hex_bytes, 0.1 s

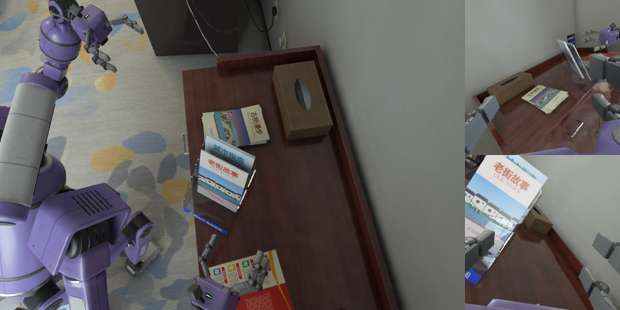R -2 786 63, 42 7 90, 85 -37 -37, 128. L -326 705 615, 83 7 -55, -55 2 -83, 128. Camera 1770, -2 93 36, 100 2 0

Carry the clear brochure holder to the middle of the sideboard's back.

8098188438437B684B5027E28198A684E7DC799500
